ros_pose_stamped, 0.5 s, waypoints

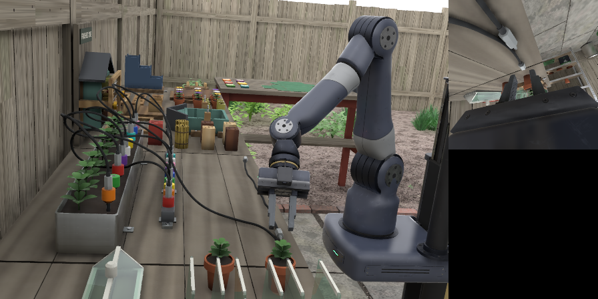R 387 304 56, 12 70 -70, -98 18 1, 29. Base. Camera 626 1259 472, -11 -96 -26, -99 9 7
pose: {position: {x: 0.3867, y: 0.3042, z: 0.0559}, orientation: {x: -0.590, y: 0.709, z: 0.252, w: 0.293}}
gripper: {position: 0.0292}
base: {forward: 0.0000, left: 0.0000, turn_left: 0.000}

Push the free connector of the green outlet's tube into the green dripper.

pose: {position: {x: 0.3947, y: 0.3381, z: 0.0212}, orientation: {x: -0.581, y: 0.714, z: 0.253, w: 0.298}}
base: {forward: 0.0000, left: -0.0001, turn_left: 0.000}
